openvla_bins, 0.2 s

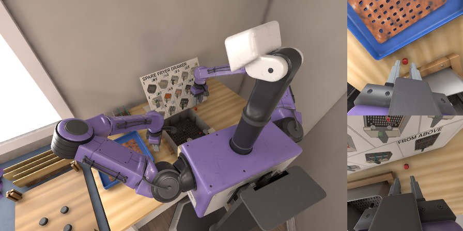R 153 -85 1064, 1 70 72, 88 -35 33, 28. L -86 164 889, 1 69 72, 12 -72 68, 28. Base. Camera 796, -1 -69 -72

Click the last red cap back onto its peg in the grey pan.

128 137 146 128 125 125 76 128 128 128 128 128 128 76 128 128 128
